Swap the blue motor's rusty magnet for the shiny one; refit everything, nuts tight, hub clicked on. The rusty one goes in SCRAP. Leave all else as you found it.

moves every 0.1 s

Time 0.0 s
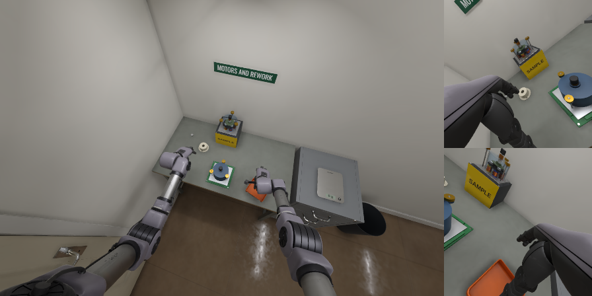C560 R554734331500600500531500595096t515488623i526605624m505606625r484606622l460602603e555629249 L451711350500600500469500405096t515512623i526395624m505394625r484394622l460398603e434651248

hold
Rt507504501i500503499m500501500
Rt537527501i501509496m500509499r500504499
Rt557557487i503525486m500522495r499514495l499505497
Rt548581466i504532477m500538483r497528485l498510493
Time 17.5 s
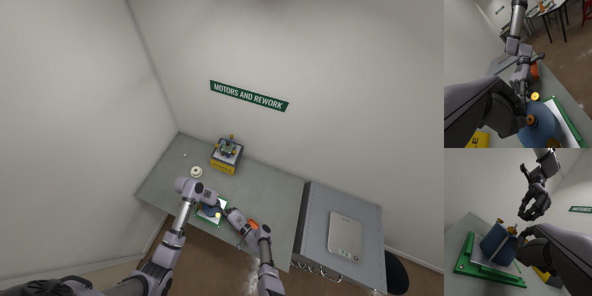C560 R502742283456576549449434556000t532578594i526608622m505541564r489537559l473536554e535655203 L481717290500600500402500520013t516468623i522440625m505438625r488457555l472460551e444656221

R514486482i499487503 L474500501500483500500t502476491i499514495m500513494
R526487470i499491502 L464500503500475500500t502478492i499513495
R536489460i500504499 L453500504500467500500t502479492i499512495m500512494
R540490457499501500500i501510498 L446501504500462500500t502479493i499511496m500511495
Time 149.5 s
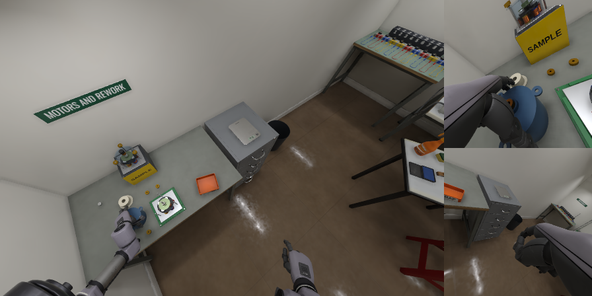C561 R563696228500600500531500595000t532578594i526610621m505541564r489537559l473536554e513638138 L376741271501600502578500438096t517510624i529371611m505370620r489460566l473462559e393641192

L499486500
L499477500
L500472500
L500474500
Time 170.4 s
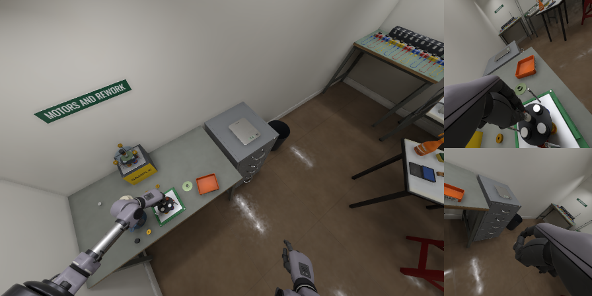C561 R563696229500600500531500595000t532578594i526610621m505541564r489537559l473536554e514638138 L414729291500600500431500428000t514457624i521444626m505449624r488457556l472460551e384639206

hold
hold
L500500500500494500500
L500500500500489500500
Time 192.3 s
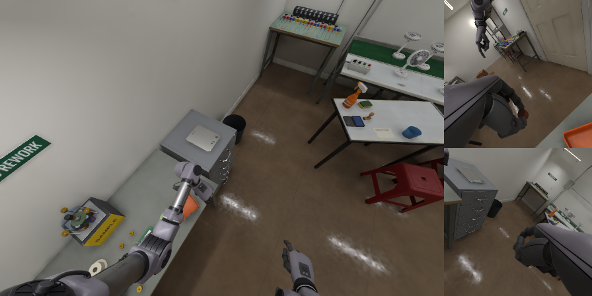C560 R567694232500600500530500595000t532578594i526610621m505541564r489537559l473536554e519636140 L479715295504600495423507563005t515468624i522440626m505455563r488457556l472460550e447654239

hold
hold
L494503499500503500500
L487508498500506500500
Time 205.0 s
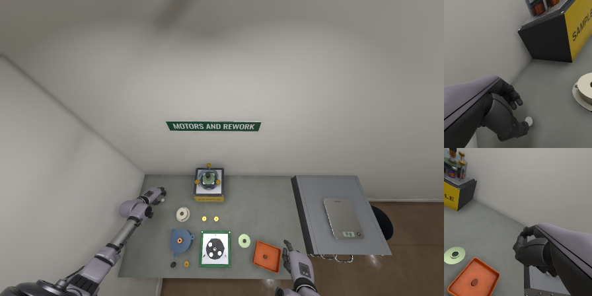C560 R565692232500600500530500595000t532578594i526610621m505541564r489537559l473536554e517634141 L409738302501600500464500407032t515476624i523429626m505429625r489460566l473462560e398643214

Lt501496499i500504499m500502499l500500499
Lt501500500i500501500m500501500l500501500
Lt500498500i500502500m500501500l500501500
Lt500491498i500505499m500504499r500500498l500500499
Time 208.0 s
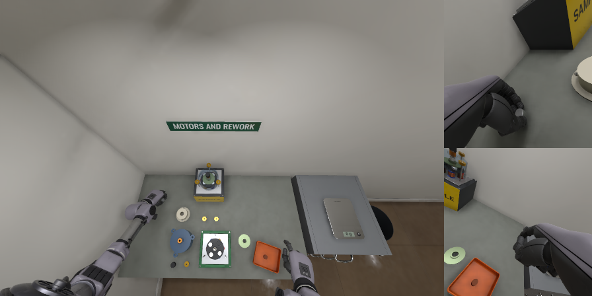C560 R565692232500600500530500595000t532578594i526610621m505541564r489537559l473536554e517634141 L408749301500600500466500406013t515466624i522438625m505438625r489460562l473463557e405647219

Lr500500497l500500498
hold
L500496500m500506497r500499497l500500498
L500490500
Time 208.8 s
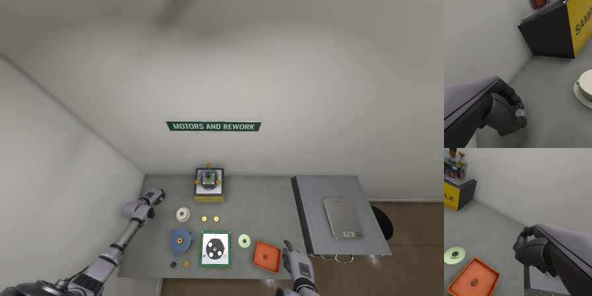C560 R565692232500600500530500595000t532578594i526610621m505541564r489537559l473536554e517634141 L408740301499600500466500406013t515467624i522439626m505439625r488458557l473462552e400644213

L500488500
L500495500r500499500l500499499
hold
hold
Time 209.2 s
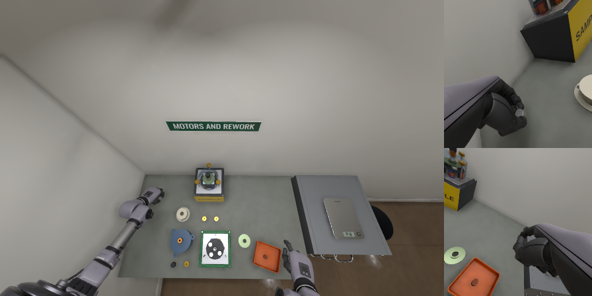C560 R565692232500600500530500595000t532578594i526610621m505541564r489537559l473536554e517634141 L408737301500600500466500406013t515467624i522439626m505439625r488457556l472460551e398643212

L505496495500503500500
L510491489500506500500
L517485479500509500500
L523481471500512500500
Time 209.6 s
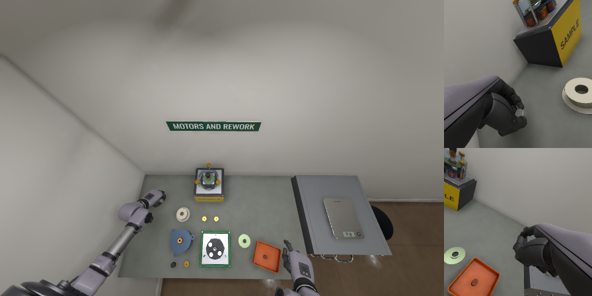C560 R565692233500600500530500595000t532578594i526610621m505541564r489537559l473536554e517634141 L412733297499600500459500409013t515467624i522439626m505439625r488457556l472460551e397641207

L529476464500515499500
L532473461500516499500
L531474463500516499500
L526478468499514500500
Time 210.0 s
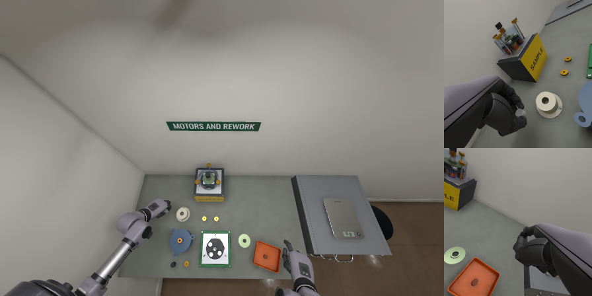C560 R565692232500600500530500595000t532578594i526610621m505541564r489537559l473536554e517634141 L426722280499600501439500421013t515467624i522439626m505439625r488457556l472460551e395636194

L519484477499510500500
L512490486499506499500
L506495494500503499500
L502498498
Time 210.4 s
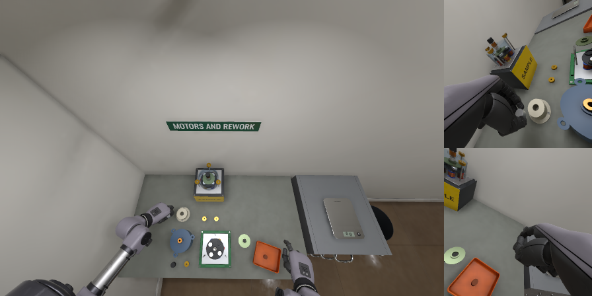C560 R565692233500600500530500595000t532578594i526610621m505541564r489537559l473536554e517634141 L430718275500600500433500426013t515467624i522439626m505439625r488457556l472460551e395634188

hold
hold
B499499499
B495496494
B488490484
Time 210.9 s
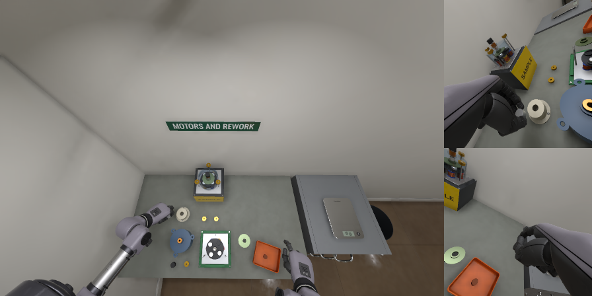C560 R565692232500600500531500595000t532578594i526610621m505541564r489537559l473536554e517634141 L431718275500600500432500426013t515467624i522439626m505439625r488457556l472460551e395634188

B478483471
B468476459
B460471450
B454467442
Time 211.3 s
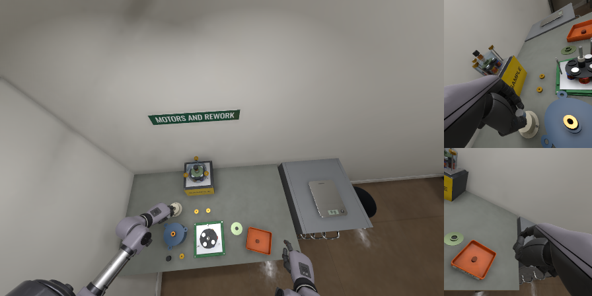C560 R566691229500600500533500594000t532578594i526610621m505541564r489537559l473536554e515633139 L432717275500600500431500428013t515467624i522439626m505439625r488457556l472460551e394633189

B448463434
B445461431
B443460428
B445460429
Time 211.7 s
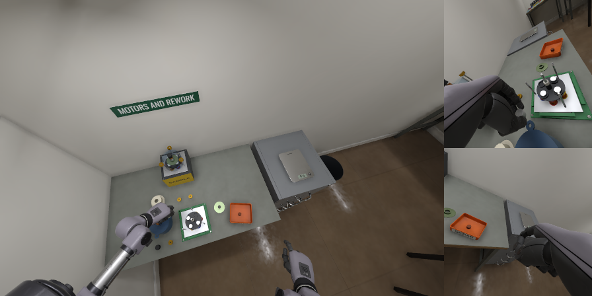C560 R569695226500600500534500594000t532578594i526610621m505541564r489537559l473536554e517637137 L436721274500600500430500429013t515467624i522439626m505439625r488457556l472460551e397637188

B446461431
B450464437
B454468442
B462472451
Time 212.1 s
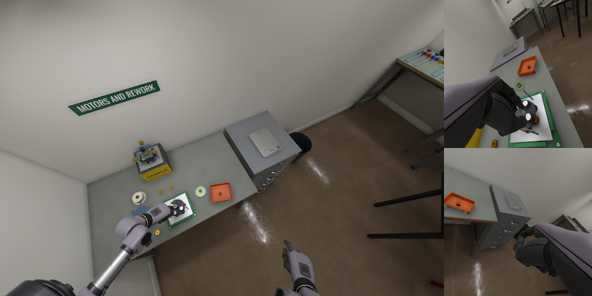C561 R569695225500600500532500595000t532578594i526610621m505541564r489537559l473536554e519637135 L435721270500600500431500427013t515467624i522439626m505439625r488457556l472460551e398637184

B471478462
B480485474
B489492485
Lm500505499l500499500
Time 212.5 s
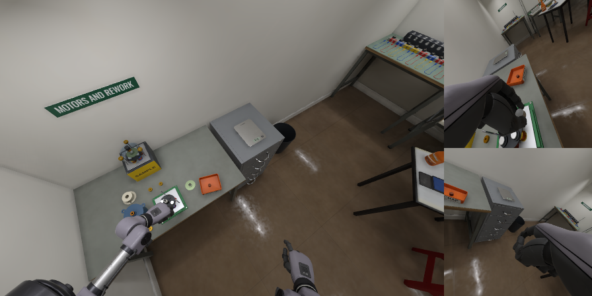C560 R562692234500600500531500595000t532578594i526610621m505541564r489537559l473536554e514634143 L428719278500600500432500427013t515467624i522439626m505439625r488457556l472460551e392634191

hold
hold
hold
hold
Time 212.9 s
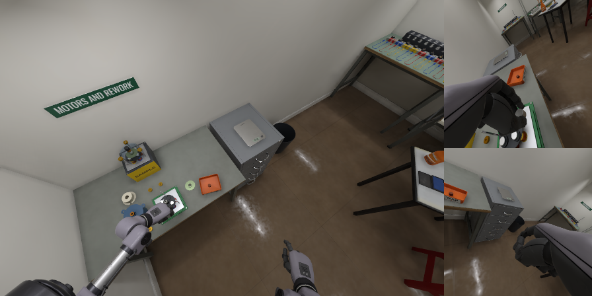C560 R562692235500600500531500595000t532578594i526610621m505541564r489537559l473536554e514635144 L428718278500600500432500427013t515467624i522439626m505439626r488457556l472460551e392634191

hold
L499495504500505500500
L497491509500511500500
L491490521500518500500
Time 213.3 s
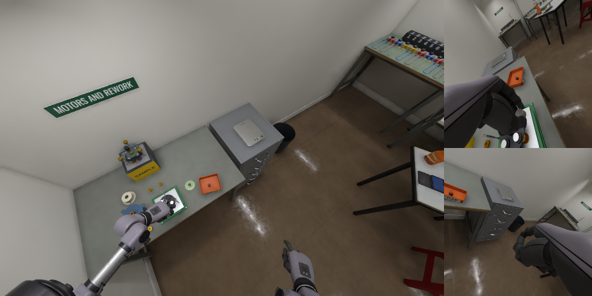C560 R562692235500600500531500595000t532578594i526610621m505541564r489537559l473536554e514635144 L427717280500600500427500432013t515467624i522439626m505439626r488457556l472460551e388633195

L487493532500523500500
L483496543500528500500
L481498549500532500500
L482501547499531500500
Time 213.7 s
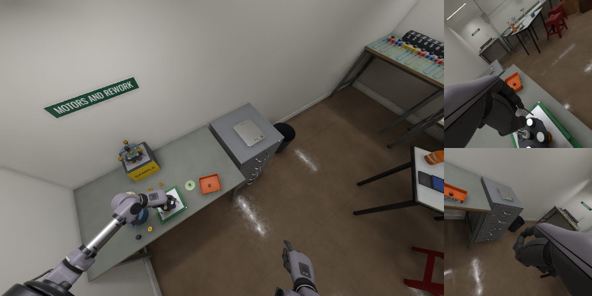C560 R562692235500600500531500595000t532578594i526610621m505541564r489537559l473536554e514635144 L421715295499600501407500464013t515467624i522439626m505439626r488457556l472460551e379633218

L485504539499526499500
L492507524500519499500
L496508512500513500500
L499507503500507500500
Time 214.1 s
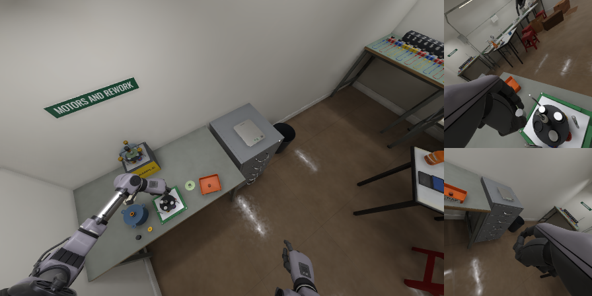C560 R562692235500600500531500595000t532578594i526610621m505541564r489537559l473536554e513635144 L417718307501600500400501493013t515467624i522439626m505439626r488457556l472460551e384637235

hold
hold
L500500500500500501500
Lt501489497m500506497
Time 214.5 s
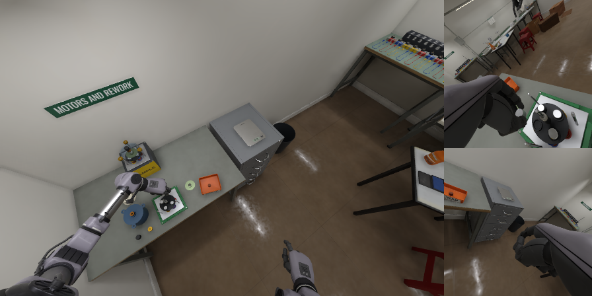C560 R562692235500600500531500595000t532578594i526610621m505541564r489537559l473536554e514635144 L417718307500600500400500495013t515467624i522439626m505439626r488457556l472460551e385638236

hold
hold
L499505500500498500500
L498511500500496500500
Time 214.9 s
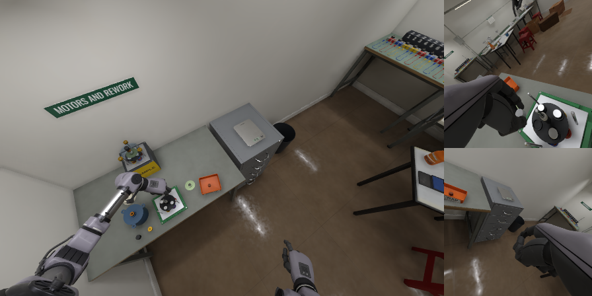C560 R562692235500600500531500595000t532578594i526610621m505541564r489537559l473536554e514635144 L417719307500600500400500494013t515467624i522439626m505439626r488457556l472460551e385638235

L498519500
L499525500500498500500
L500528500
L500526500
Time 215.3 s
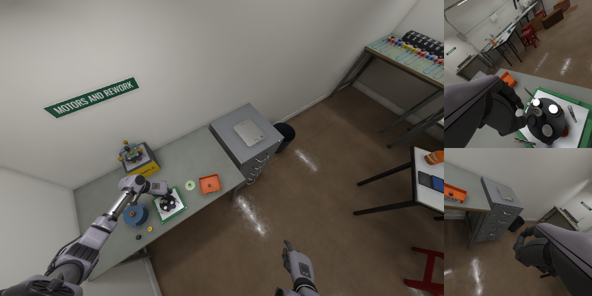C560 R562692235500600500531500595000t532578594i526610621m505541564r489537559l473536554e513635144 L416729307500600500400500490013t515467624i522439626m505439626r488457556l472460551e391641238

L500520500
L500513500
L500507500
hold
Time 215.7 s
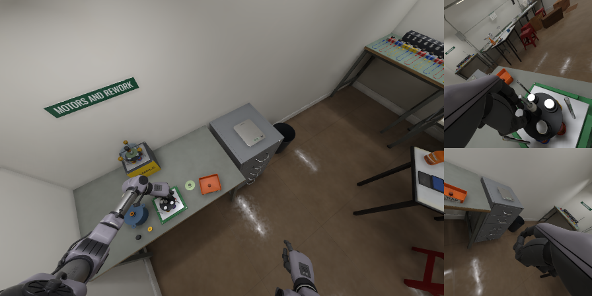C560 R562692235500600500531500595000t532578594i526610621m505541564r489537559l473536554e513635144 L416735307500600500400500491013t515467624i522439626m505439626r488457556l472460551e395643240

hold
hold
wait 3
L499500500
hold
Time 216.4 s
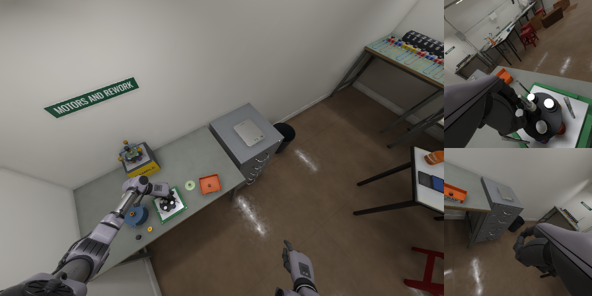C560 R562692235500600500531500595000t532578594i526610621m505541564r489537559l473536554e514635144 L416735307500600500400500490013t515467624i522439626m505439626r488457556l472460551e396643240

hold
hold
L500502500
L500505500500499500500
L500506500
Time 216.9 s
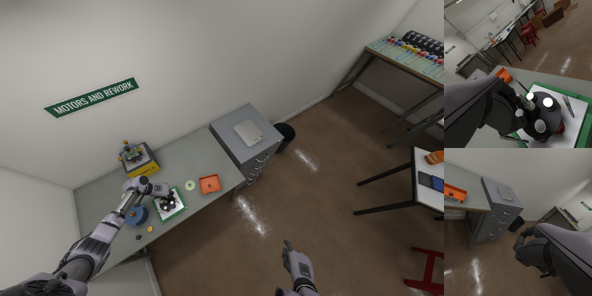C560 R562692235500600500531500595000t532578594i526610621m505541564r489537559l473536554e514635144 L416736307500600500401500490013t515467624i522439626m505439626r488457556l472460551e396644241

L500505500
L500504501
L500504500
hold
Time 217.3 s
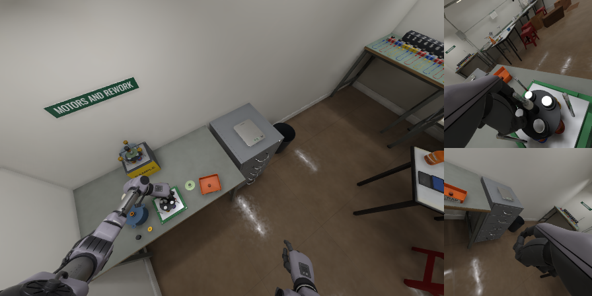C560 R562692235500600500531500595000t532578594i526610621m505541564r489537559l473536554e513635144 L416738307500600500401500490013t515467624i522439626m505439625r488457556l472460551e397644242

L500501500
hold
hold
Lt501491497i500505498m500504498
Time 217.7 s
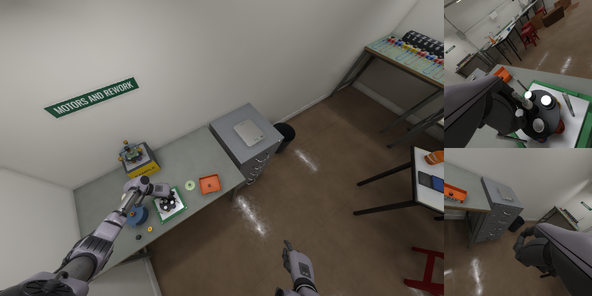C560 R562692235500600500531500595000t532578594i526610621m505541564r489537559l473536554e513635144 L416738307500600500401500490013t515467624i522439626m505439625r488457556l472460551e398644242

Lt500497499i500502499m500501499
Lt500501500i500499500m500499500
hold
Li500499500m500499500
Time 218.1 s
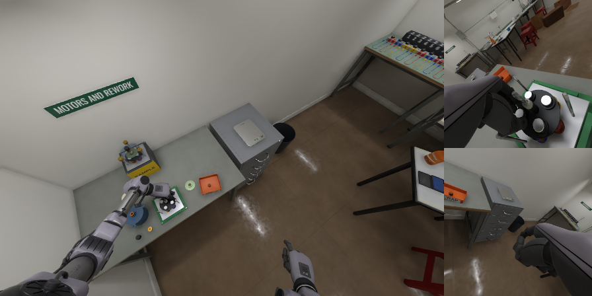C560 R562692235500600500531500595000t532578594i526610621m505541564r489537559l473536554e514635144 L416738307500600500401500490016t515469625i522438626m505438625r488457556l472460551e398644242

Lt500501500i500499500m500499500
Lt500503500i500497500m500496500
Lt500507500i501494500m500493500r500501503l500501502
Lt500505500m500492500r500502506l501502505
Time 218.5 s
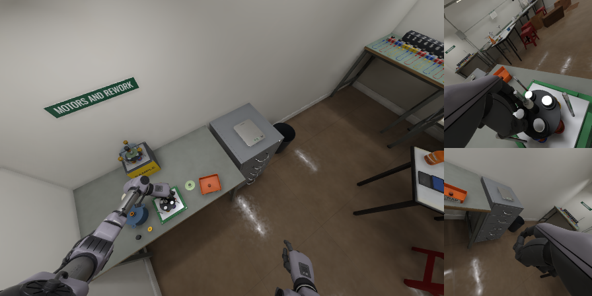C560 R562692235500600500531500595000t532578594i526610621m505541564r489537559l473536554e514635144 L416738307500600500401500490025t515474625i522433625m505433625r488458558l472460552e398644242

Lt500502500i500497500m500496500r500503507l501503506
Lm500500501r500502506l500502505
Lm500502500r500501504l500500504
hold
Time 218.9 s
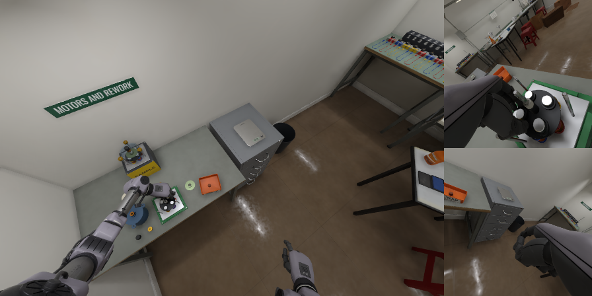C560 R562692235500600500531500595000t532578594i526610621m505541564r489537559l473536554e514635144 L416738307500600500401500490028t515474625i522432625m505432625r489460565l473462559e398644242

hold
L500498500r500500501
L500493500
L499488500
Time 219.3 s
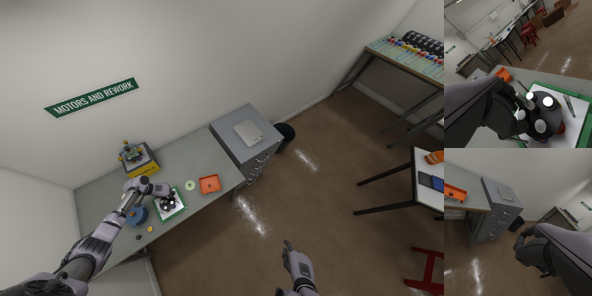C560 R562692235500600500531500595000t532578594i526610621m505541564r489537559l473536554e514635144 L416737307500600500401500490027t515474625i522432625m505432625r489460566l473462559e397644241

L499480499
L500473500
L500468500
L500468500
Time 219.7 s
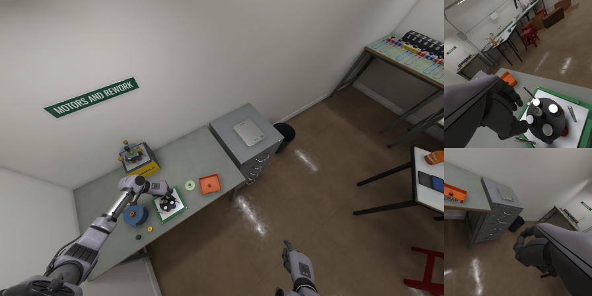C560 R562692235500600500531500595000t532578594i526610621m505541564r489537559l473536554e514635144 L416725307500600500401500490027t515474625i522432625m505432625r489460566l473462559e390641237

L500474500
L500483500
L501492500
hold
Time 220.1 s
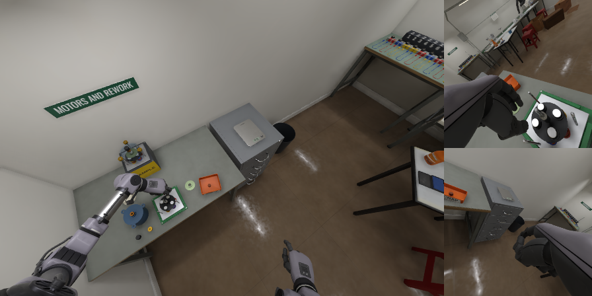C560 R562692235500600500531500595000t532578594i526610621m505541564r489537559l473536554e514635144 L416719307500600500401500490027t515474625i522432625m505432625r489460566l473462559e384637235

hold
L500500500
hold
Lt500504500i501495501m500504498
Lt500515502i502483503m500516486
Lt500528501i503472501m500523469
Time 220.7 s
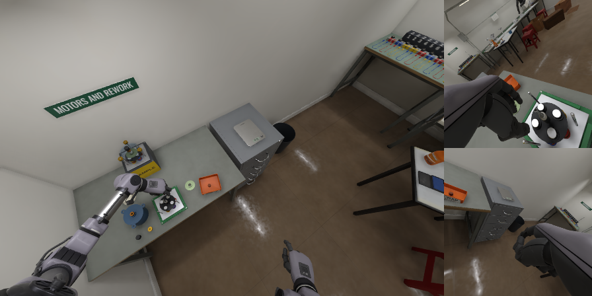C560 R562692235500600500531500595000t532578594i526610621m505541564r489537559l473536554e514635144 L416719307500600500401500490033t515480625i523424627m505439620r489460566l473462559e384637235

Lt500531498i503471497m500517459
Lt500522496m500507467
Lm500502485
Lm500501494
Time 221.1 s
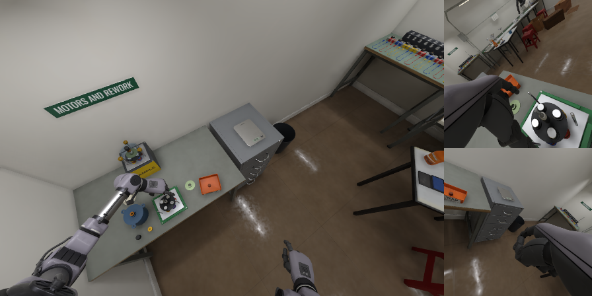C560 R562692235500600500531500595000t532578594i526610621m505541564r489537559l473536554e514635144 L416719307500600500401500490070t515511623i526396624m505457577r489460566l473462559e384637235

Lm500500497
hold
hold
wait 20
L504503503500495500500t500491501i499507501
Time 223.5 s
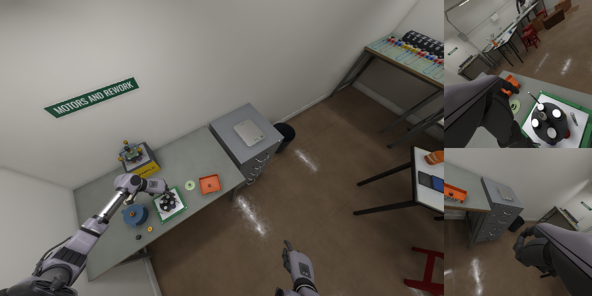C560 R562692235500600500531500595000t532578594i526610621m505541564r489537559l473536554e514635144 L416719307500600500401500489070t515511623i526396625m505457574r489460566l473462559e384637235

L509508507500489500500t500488501i499511501
L517514513500481500500t500487501i499512501
L522518517500475500500t500489495i499510497
L529525522500467500500t500489490i499510492
